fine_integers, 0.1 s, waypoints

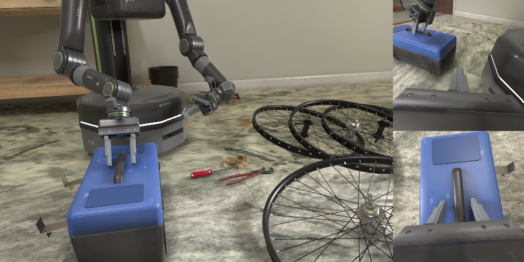R 470 -454 199, 39 -38 -84, -69 -72 0, 55. L 394 -74 228, -38 -86 -33, -92 40 0, 0. Camera 1094 -906 536, -58 75 -33, 80 60 -4
46993,-45352,19874,26219,-10512,7729,5464,39385,-7430,22756,10880,-16635,7646,0

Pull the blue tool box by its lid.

47031,-45333,19861,26228,-10468,7811,1464,39396,-7411,22747,10885,-16634,7649,0
